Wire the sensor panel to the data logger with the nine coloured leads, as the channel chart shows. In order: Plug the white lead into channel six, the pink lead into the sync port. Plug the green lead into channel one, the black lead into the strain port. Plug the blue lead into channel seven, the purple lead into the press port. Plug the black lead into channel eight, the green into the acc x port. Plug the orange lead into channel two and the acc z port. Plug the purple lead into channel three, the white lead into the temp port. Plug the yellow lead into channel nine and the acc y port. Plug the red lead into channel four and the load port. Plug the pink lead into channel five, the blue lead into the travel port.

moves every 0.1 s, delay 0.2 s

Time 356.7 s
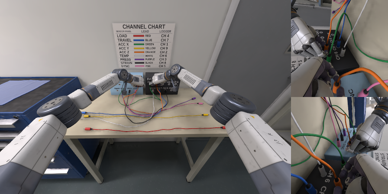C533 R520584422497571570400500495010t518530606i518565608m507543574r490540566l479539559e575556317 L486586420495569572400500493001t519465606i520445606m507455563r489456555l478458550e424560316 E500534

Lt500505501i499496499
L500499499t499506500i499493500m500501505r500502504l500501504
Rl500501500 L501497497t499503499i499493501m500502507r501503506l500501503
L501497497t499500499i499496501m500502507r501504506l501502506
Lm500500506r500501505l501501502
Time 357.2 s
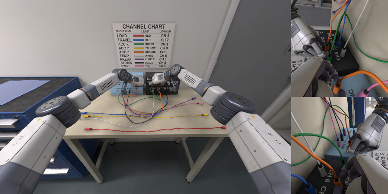C533 R520584422496571570400500495010t518530606i518565608m507543574r490540566l479538560e575556317 L486586419494569572400500493010t518472607i518438606m507455565r490458557l478459552e423560316 E500534

Li500500501m500500504r500500504l501502503
Lm500500503r500499503l501501503
Lr500500502
Lt500500501r500500502l500500502
Rl499500500 L499500501t500495501i500505500l500500502
L499499501t500495500
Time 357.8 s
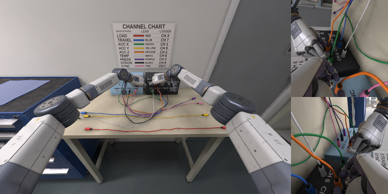C533 R520584422496571570400500495010t518530606i518565608m507543574r490540566l479539560e575556317 L486585418494569572400500492010t517471606i518436608m507457573r490459565l479461558e422559316 E500534

L498499501i501505500
Lt500502500i501505500
Lt500503500i500501500
Lt501497498i501505497m500500499r500500498l500499499
Lt501490495i502508494m500500497r500500497l501500497
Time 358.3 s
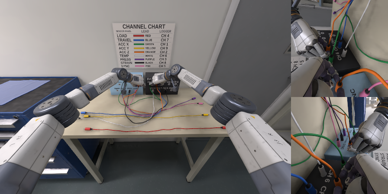C533 R520584422496571570400500495010t518530606i518565608m507543574r490540566l479539560e575556317 L486585418494569572400500492004t518467607i518441608m507457574r490460566l479461560e422559316 E500534

Lt501486493i502512492
Lt501488494m500500497r500500497l501500497
Lt501487494i502514492m500500497r500500497l501500497
Li503514492m500500497
Lm500500497r500500497l500500498
